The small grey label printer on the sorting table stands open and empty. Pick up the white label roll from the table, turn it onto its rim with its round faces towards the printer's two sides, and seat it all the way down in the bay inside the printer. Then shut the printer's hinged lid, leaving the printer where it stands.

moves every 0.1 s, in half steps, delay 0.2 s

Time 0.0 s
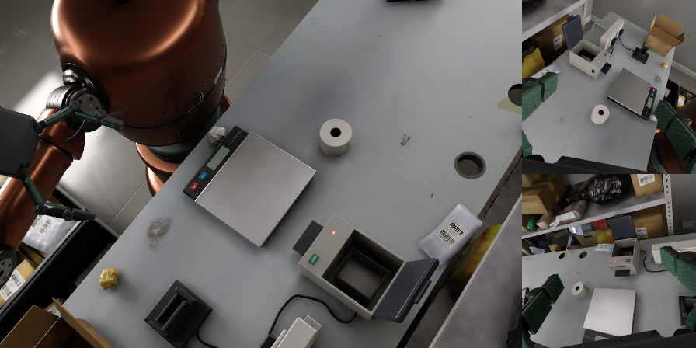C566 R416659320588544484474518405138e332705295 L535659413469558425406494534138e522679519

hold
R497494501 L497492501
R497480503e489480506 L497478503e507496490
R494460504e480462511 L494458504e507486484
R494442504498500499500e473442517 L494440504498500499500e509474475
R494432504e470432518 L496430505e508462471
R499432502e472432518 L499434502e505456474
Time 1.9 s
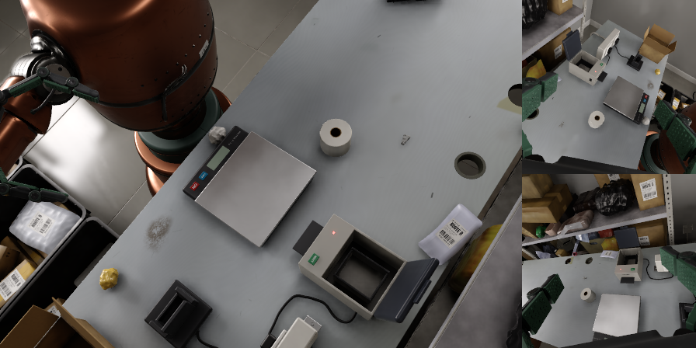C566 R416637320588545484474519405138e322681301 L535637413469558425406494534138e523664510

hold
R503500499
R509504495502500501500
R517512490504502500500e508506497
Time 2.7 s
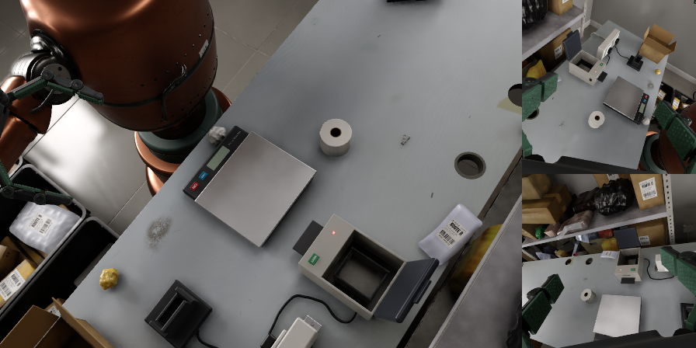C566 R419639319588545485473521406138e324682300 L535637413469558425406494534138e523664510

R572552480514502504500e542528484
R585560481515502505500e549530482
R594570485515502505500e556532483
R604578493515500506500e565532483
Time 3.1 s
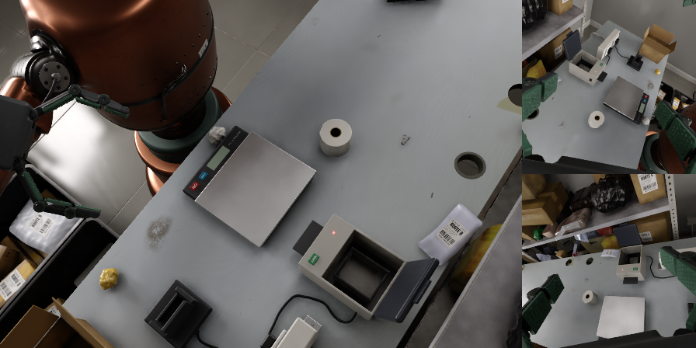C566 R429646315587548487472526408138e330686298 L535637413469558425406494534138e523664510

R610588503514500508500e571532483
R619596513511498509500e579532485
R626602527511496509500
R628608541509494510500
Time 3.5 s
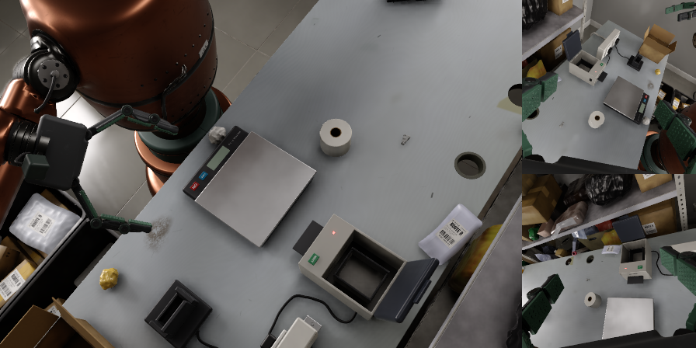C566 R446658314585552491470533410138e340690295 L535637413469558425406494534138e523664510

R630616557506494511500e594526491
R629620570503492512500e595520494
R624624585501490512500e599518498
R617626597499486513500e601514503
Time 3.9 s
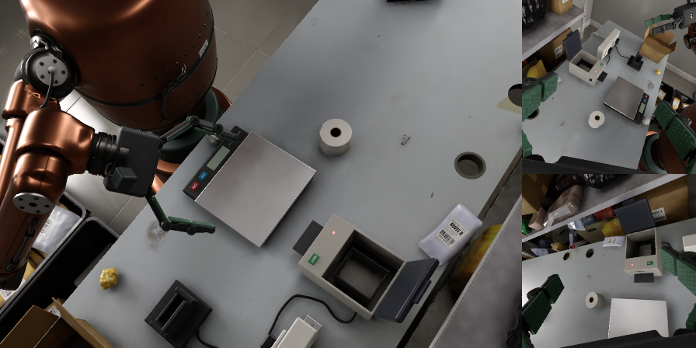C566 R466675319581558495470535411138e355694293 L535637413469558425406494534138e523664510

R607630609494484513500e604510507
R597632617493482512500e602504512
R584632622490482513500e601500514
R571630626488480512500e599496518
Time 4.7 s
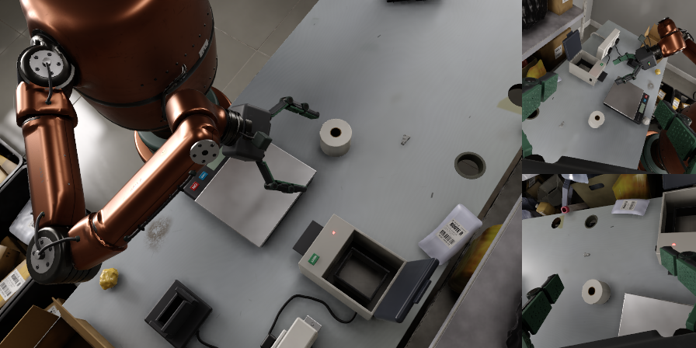C566 R497716353572569503481524405138e388695297 L535637413469558425406494534138e523664510

R510610596483478508500e575482529
R501602586483478508500e569480528
R496594575483480508500e562482527
R490584561484482506500e554480526
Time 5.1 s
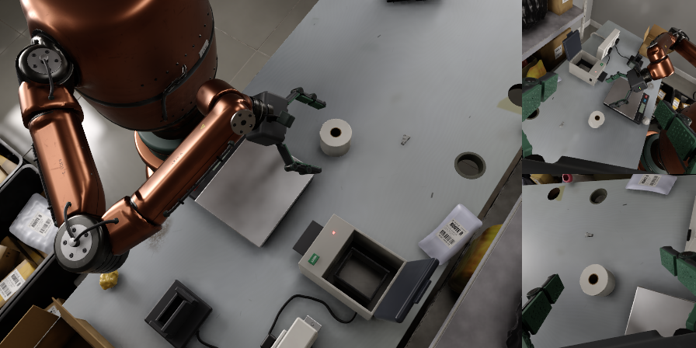C566 R501735369568573504491514401138e400692301 L535637413469558425406494534138e523664510

R489576550485484504500e547482523
R489564541488486503500e539482520
R488554532489488504500e532486516
R489542524492490503500e525488513
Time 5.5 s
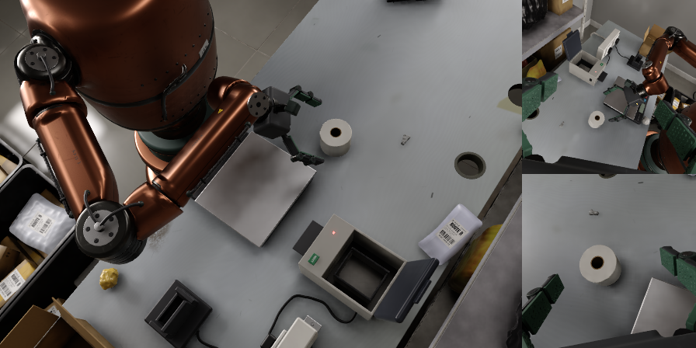C566 R500748379566575504501505400138e408690305 L535637413469558425406494534138e523664510

R491530516494492504500e517490510
R493518510
R496508505497498501500
hold
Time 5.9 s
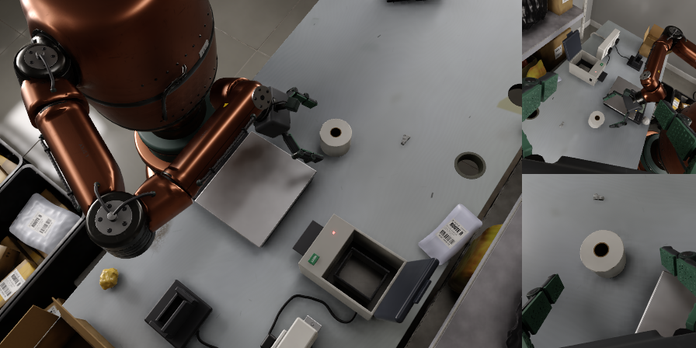C566 R498755383564576504506501400138e412688307 L535637413469558425406494534138e523664510

hold
hold
R513514501500500500489
R526530505500500500476
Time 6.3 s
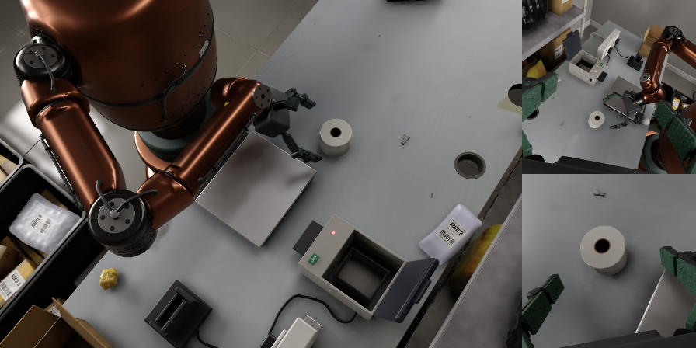C566 R498755383564577504506500400138e412688307 L535637413469558425406494534138e523664510

R541546507
R546552509500500500468
R548552510
R544550509500500500478e526530525
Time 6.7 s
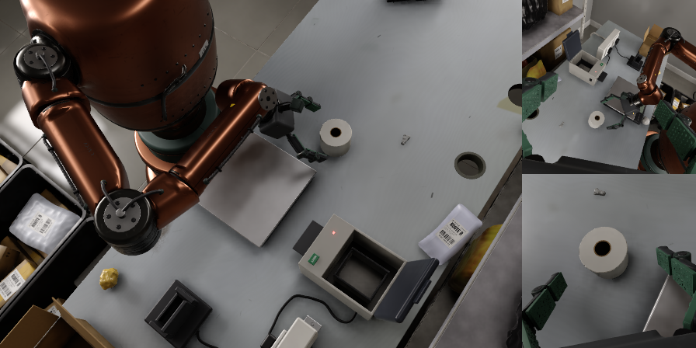C566 R502760384564577504506500400123e415692310 L535637413469558425406494534138e523664510

R538544508e523524521
R532536507501500498460e518520519
R520524504501500498460
R510512502501500498460
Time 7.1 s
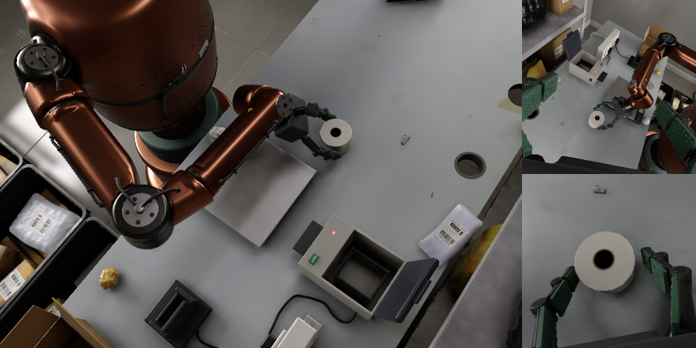C566 R509768385564577504506500400096e419697313 L535637413469558425406494534138e523664510

R502504501500500500460
R500502500500500500460
R500502500500500500490
R500502500500500500490
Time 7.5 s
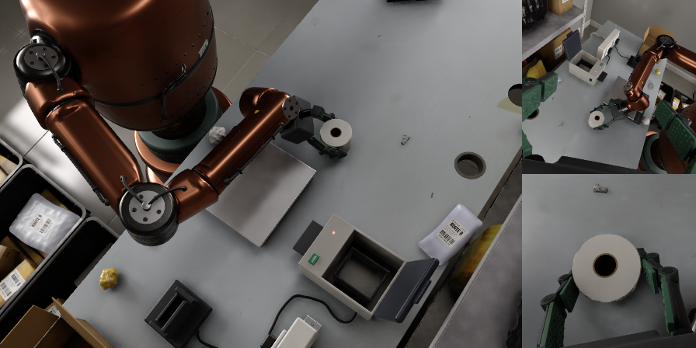C566 R511770386564577504506500400079e420698314 L535637413469558425406494534138e523664511

R500502500500500500490
R500500500
R500498500
R500494500497498501500
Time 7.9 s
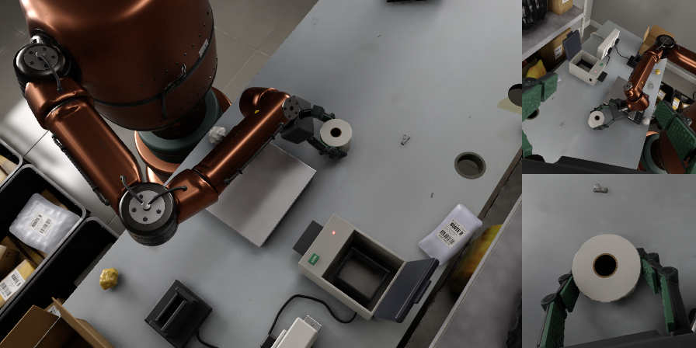C566 R511770386564577504506500400079e420698314 L535637413469558425406494534138e523664511

R500480500487488505500
R500464500475474513500
R497450501459460519500
R497444503450452524500
R497454503444446528500
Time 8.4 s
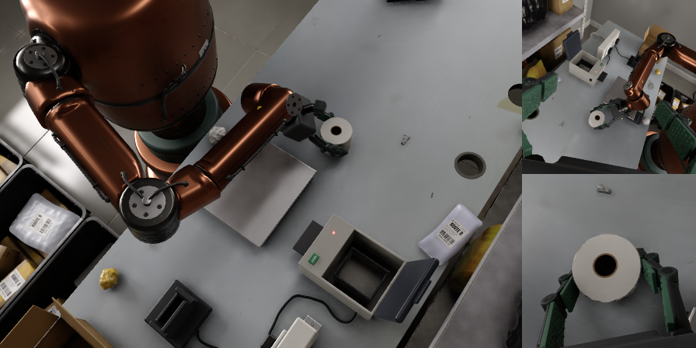C566 R511766386560580502518490402079e423690316 L535637413469558425406494534138e523664511

R497468503441444529500
R497480501439442530500
R497490501439442530500
R498494499439440530500
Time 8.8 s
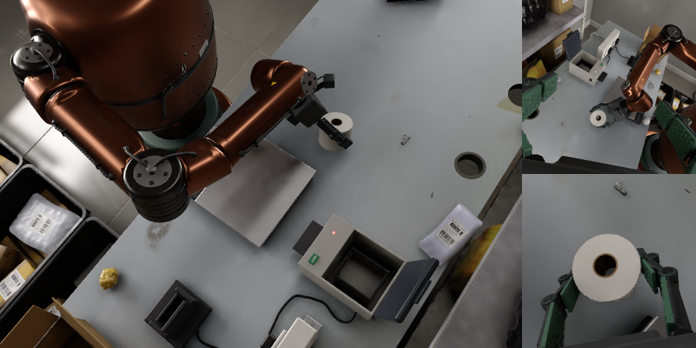C566 R511760386548588492548466419079e432677324 L535637413469558425406494534138e523664510

R498496499439442530500
R498494499440442528500
R497494501440442528500
R497494501439442530500
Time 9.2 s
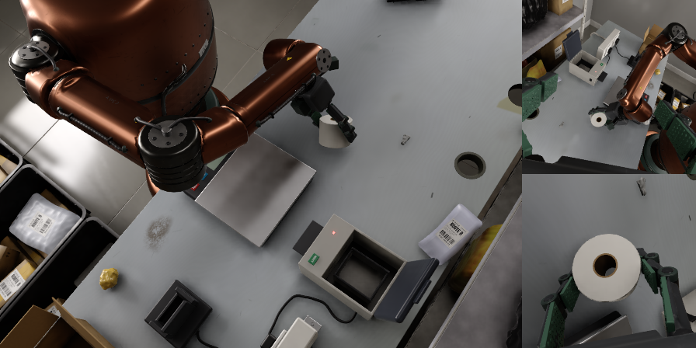C566 R511760386538589476576455453079e440669335 L535637413469558425406494534138e523664510

R497496501439442530500
R498500499439442530500
R498506499440440528500
R500514500440440528500
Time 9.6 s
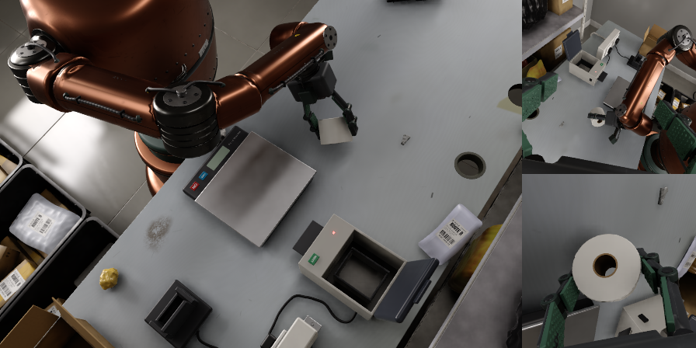C566 R510760386534584459592460495079e446664348 L535637413469558425406494534138e523664510

R500520500440442528500
R499526502442446527500
R500526500448452523500
R500522500456458520500
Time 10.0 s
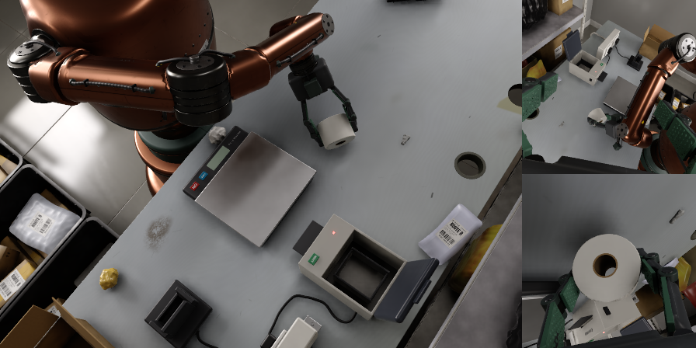C566 R511763386538574444591480535079e451663362 L535637413469558425406494534138e523664510

R498518499465466515500
R498510499478478510500
hold
hold
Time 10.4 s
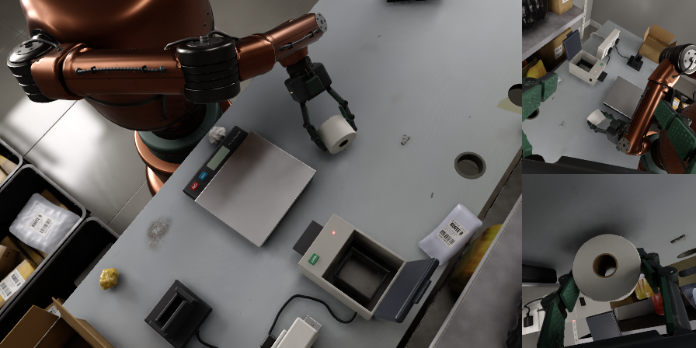C566 R511766386543565437583498555079e453665370 L535637413469558425406494534138e523664510

hold
hold
R500504500
R502510501
R502516501
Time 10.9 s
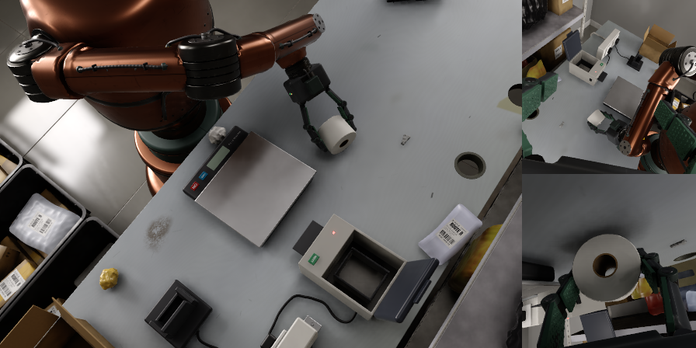C566 R511766386544564437582500557079e454665371 L535637413469558425406494534138e523664511

R502518501500500500519
hold
hold
hold
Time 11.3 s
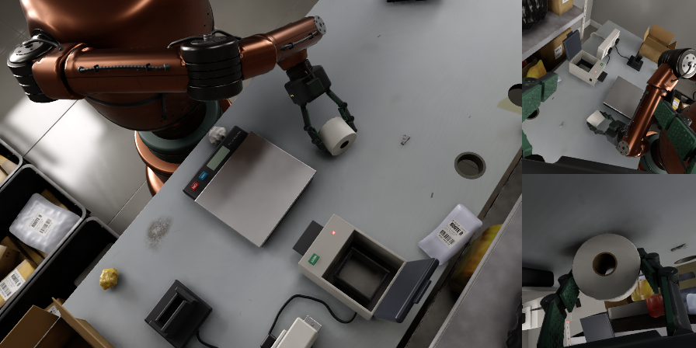C566 R511769386543564437582500557085e454667371 L535637413469558425406494534138e523664511

hold
R498500499
R498498499500502500503
R497486503510508498500
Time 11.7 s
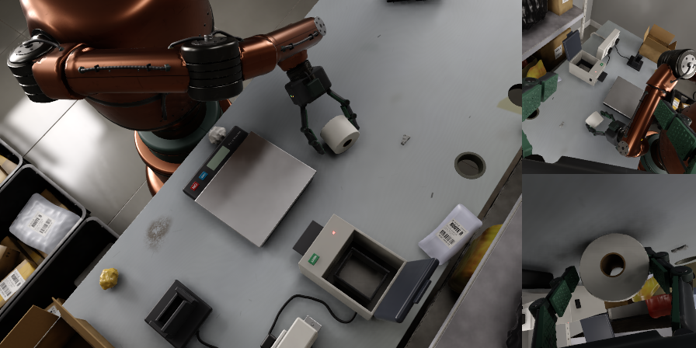C566 R511769386543564437582500557098e454667371 L535637413469558425406494534138e523664511

R496470505521518496506
R492450508538530493500
R491438509550538491500
R490436507559546489500
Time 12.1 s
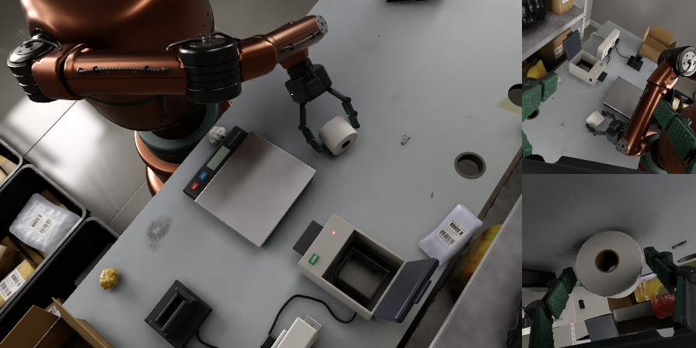C566 R511766387540569440586494550105e453665367 L535637413469558425406494534138e523664511

R492444503564550489500
R495456498567552488500
R497470492567552488497
R497476488567552488500
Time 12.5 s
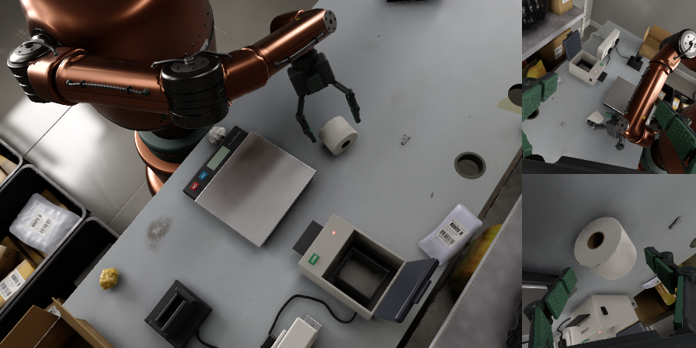C566 R509757388531584456595476521105e447661352 L535637413469558425406494534138e523664511

R498480484568552489497
R498480484568552489500
R500482485568554489500e430536395
R499486488568554489500
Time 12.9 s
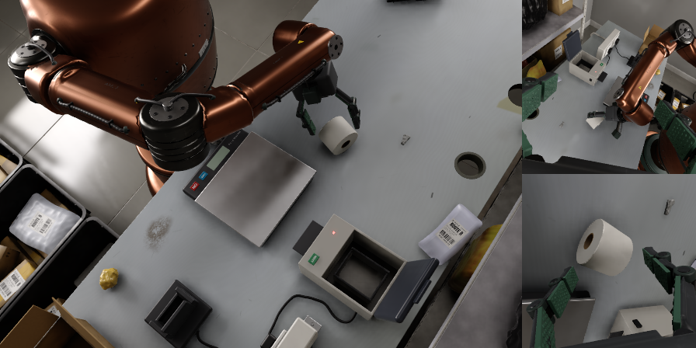C566 R509753386528594481593468483101e438665334 L535637413469558425406494534138e523664511

R500488491567552488494
R501494494567552488500
R502500496567552488494
R501504498562548488500
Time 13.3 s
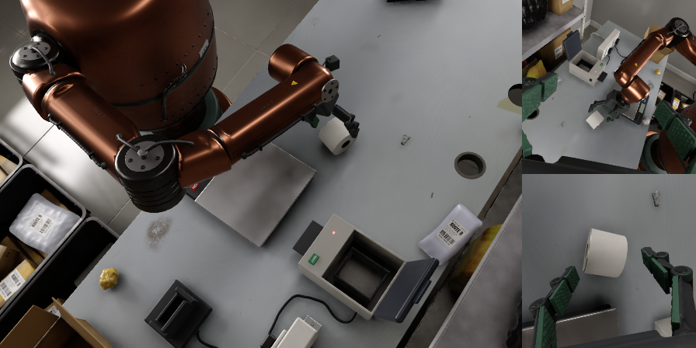C566 R509751384533594507581476447095e427672319 L535637413469558425406494534138e523664510

R500506500557544490500
R500504500548536491500
R499502502538528493500
R500502500524518495500
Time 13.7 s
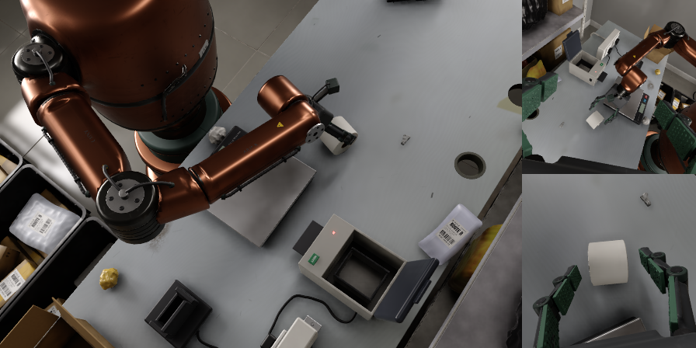C566 R509752384543586527563493423092e416682310 L535637413469558425406494534138e523664510

R499500502514510498500
R500500500
hold
R500500500500500500500
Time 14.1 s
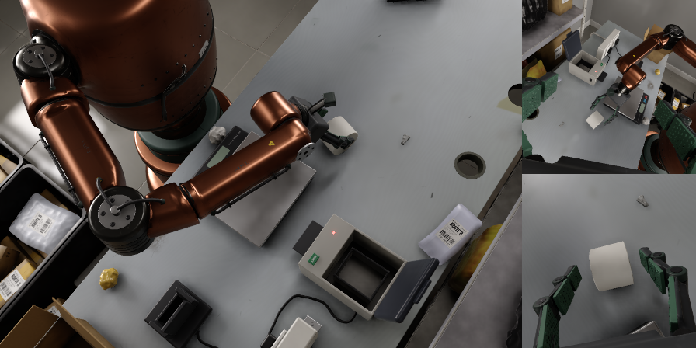C566 R509752384547582532557500418092e413686307 L535637413469558425406494534138e523664510

hold
R500502500500500500492
R505514504
R510526507500500500487
R514536508
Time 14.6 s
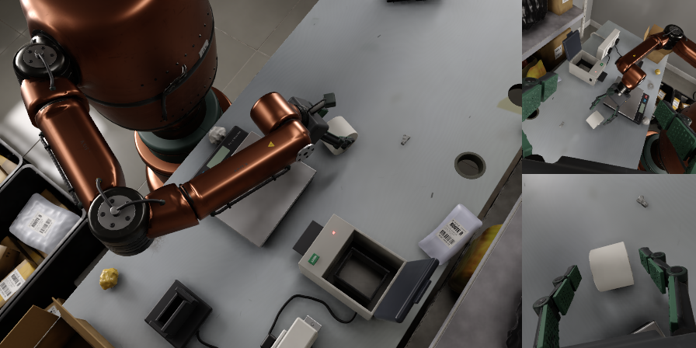C566 R509753384547582532557500418089e413686308 L535637413469558425406494534138e523664510

R514536508500500500460
R508526506500500500460
R503514503500500500460
R500504500500500500460
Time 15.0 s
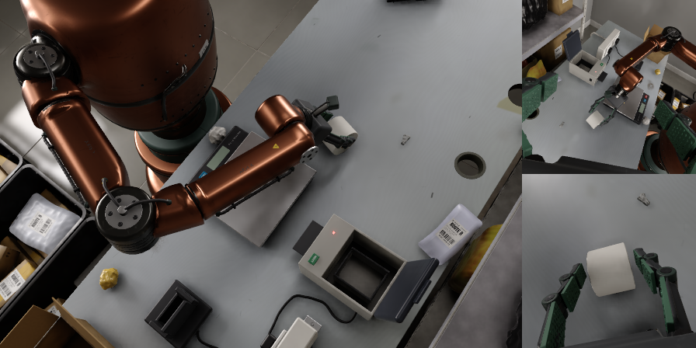C566 R512758386547582533557500418071e415690309 L535637413469558425406494534138e523664510

R500502500500500500490
R500502500500500500490
R500502500498500499490
hold
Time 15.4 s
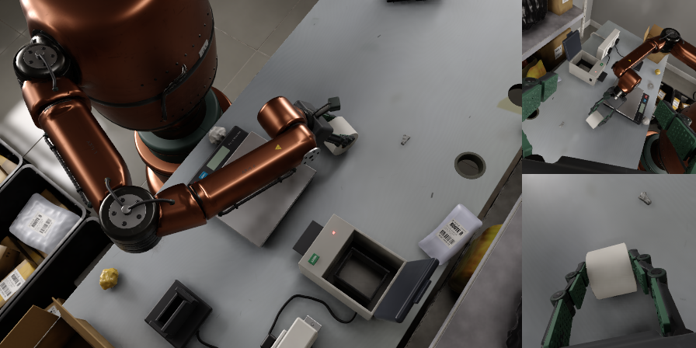C566 R512759386547582533557500418062e415690309 L535637413469558425406494534138e523664510

hold
R500500500
R499492497500502500500
R498470484500510500500
R497442466500520500500
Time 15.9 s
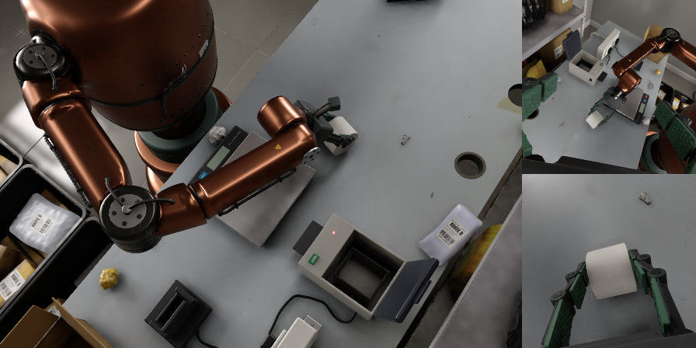C566 R512759386547582532557500418061e415690309 L535637413469558425406494534138e523664510

R496414444499534497500e472428479
R495400423499544497500e464416478
R494398405499554497500e456412476
R495400393501558498500e454418480
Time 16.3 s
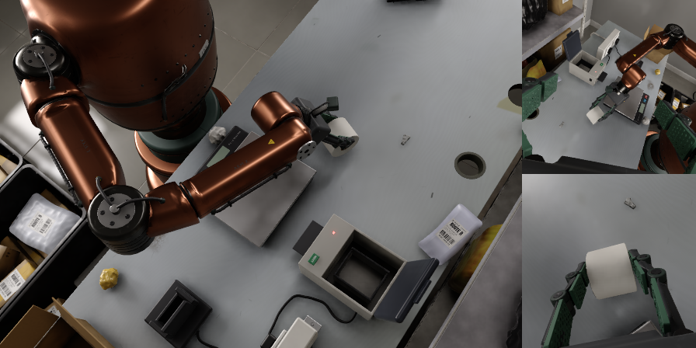C566 R511748379552582525543500410061e411681307 L535637413469558425406494534138e523664510

R494406386501560498500
R493412381501562498500
R492422374498562499500
R490436369498562499500
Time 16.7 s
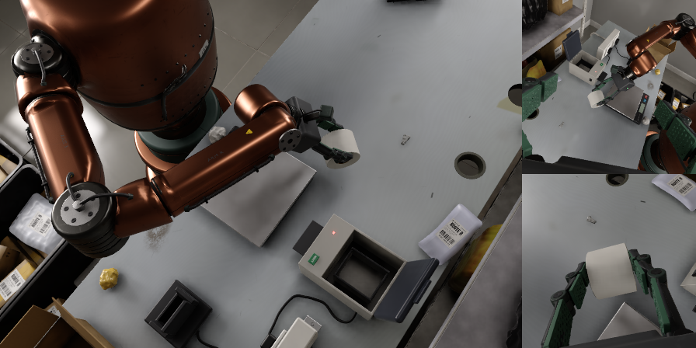C566 R510733361558581507513500401061e404669303 L535637413469558425406494534138e523664510

R492454361498562499500
R491472356499560497500
R490486354499558497500e469482491
R490494354499556497500e475484493
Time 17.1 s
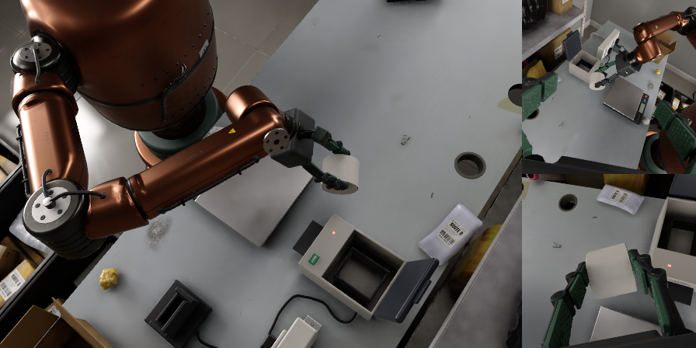C566 R509725340557581488479500402061e398663302 L535637413469558425406494534138e523664510

R489496362499552497500
R490498375499548497500
R491498396498540499500
R491500415498532499500
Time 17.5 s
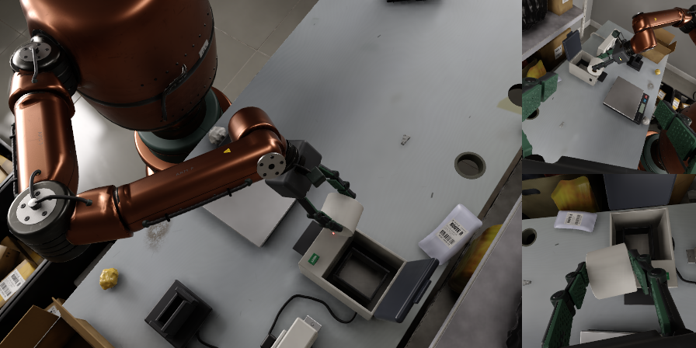C566 R508724318553580472452500412061e394662301 L535637413469558425406494534138e523664510

R493500447500520500500
R495500472500512500500
hold
hold
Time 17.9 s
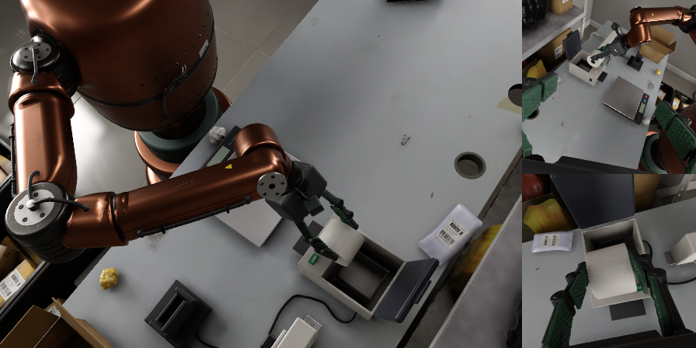C566 R506725307548580465440500420061e394662301 L535637413469558425406494534138e523664510

hold
R520504485
R540510469
R559522456
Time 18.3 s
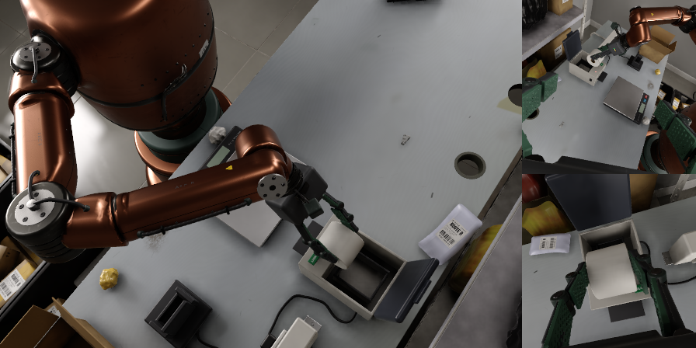C566 R507725306548580464440500420061e394662301 L535637413469558425406494534138e523664510

R565534452
R552552462
R535568474
R516576488
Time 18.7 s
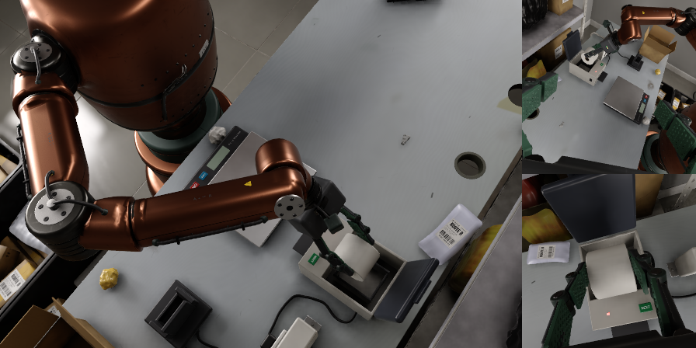C566 R516730299547581464440500420061e401667303 L535637413469558425406494534138e523664510

R507576494
R500570500
R499562502e506524501
R499556502
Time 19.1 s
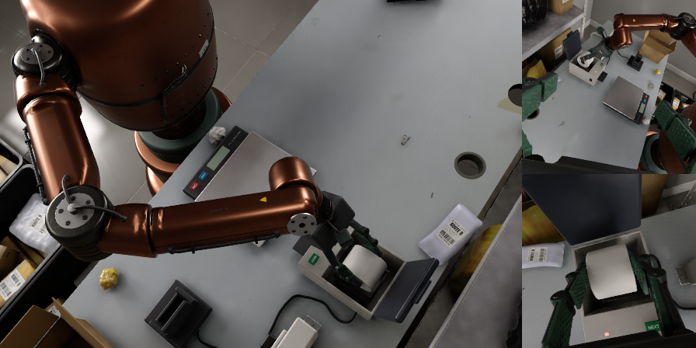C566 R519742298548580464440500420061e404673303 L535637413469558425406494534138e523664510

R499552502
R497550501
R499544502
R500536500
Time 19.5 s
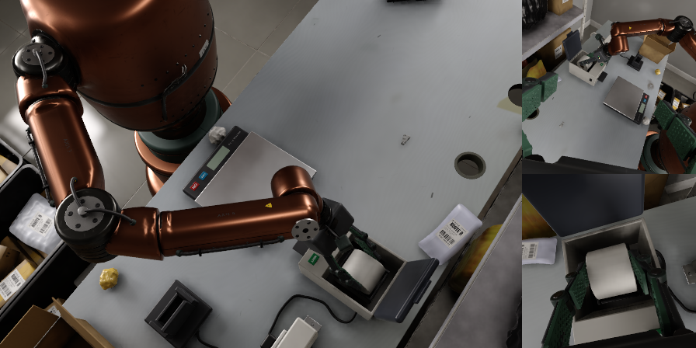C566 R519751298548580464440500420061e405677303 L535637413469558425406494534138e523664510

R498528499
R498518499
hold
hold
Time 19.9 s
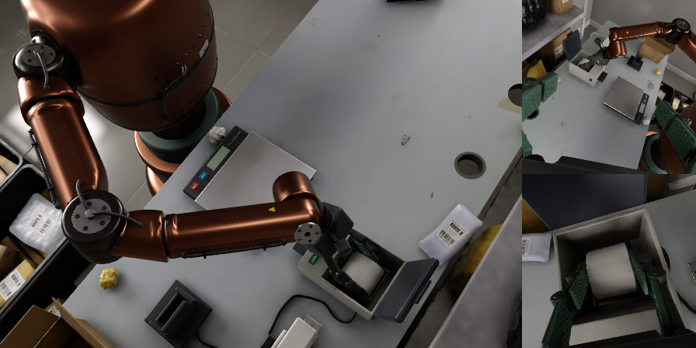C566 R519756298548580464440500420061e405680303 L535637413469558425406494534138e523664510

hold
hold
R500502500500500500513
R500496500
R500478500
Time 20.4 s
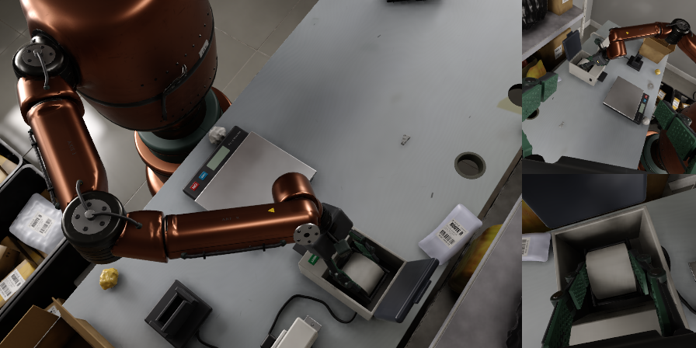C566 R519756298548580464440500420062e405680303 L535637413469558425406494534138e523664510

R500452500
R503424499
R507406494
R521392483
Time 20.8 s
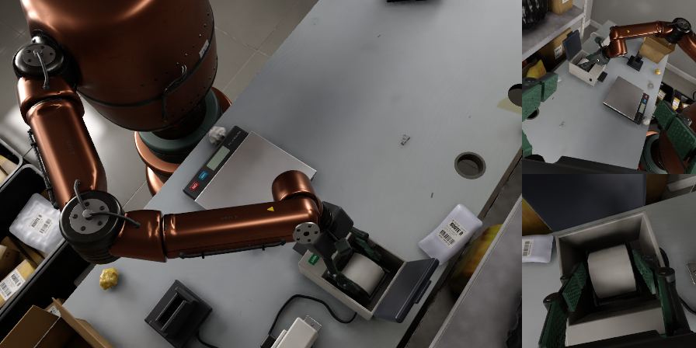C566 R519750298548580464440501420075e404677303 L535637413469558425406494534138e523664510

R535384474
R549380463
R558380458
R564382454
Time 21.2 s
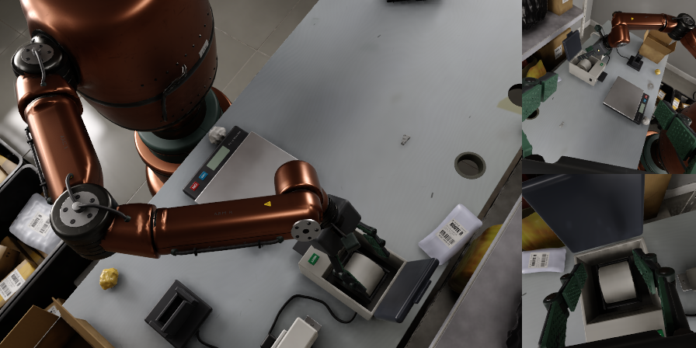C566 R523733294548580464440500420075e406671304 L535637413469558425406494534138e523664510

R568386449
R577408444498500499500
R584436439
R579476441
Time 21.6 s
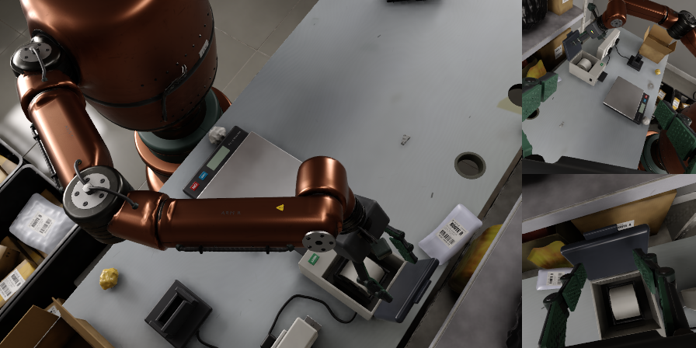C566 R534715286548581465440500420075e416666311 L535637413469558425406494534138e523664510

R566506448
R538536469
R514550489
R485540509
